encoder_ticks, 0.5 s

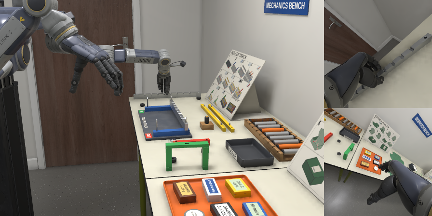R joints 83 81 -46 101 80 -98 10, 418 -417 309, 0 0 -100, 100 0 0, 96, tips 15 -12 123, 21 106 124, 4 106 125, -13 107 122, -28 104 102. L joints 63 72 -77 39 32 -74 79, 474 695 36, 0 0 -100, 11 -99 0, 25, tips 15 -27 124, 21 -67 126, 4 -68 125, -13 -67 122, -27 -70 109. Torso joints 567. Base. Camera 691 -1272 511, -12 95 -28, 99 12 -2
2996,2968,1521,3203,2959,931,2162,96,15,-12,123,21,106,124,4,106,125,-13,107,122,-28,104,102,2768,2865,1171,2497,2415,1208,2945,25,15,-27,124,21,-67,126,4,-68,125,-13,-67,122,-27,-70,109,567,0,0,2048

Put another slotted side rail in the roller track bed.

2996,2968,1522,3203,2960,931,2162,96,15,-12,123,21,106,124,4,106,125,-13,107,122,-28,104,102,2764,2856,1170,2485,2410,1220,2947,9,15,-35,124,21,-57,126,4,-58,125,-13,-57,122,-27,-61,109,567,0,0,2048
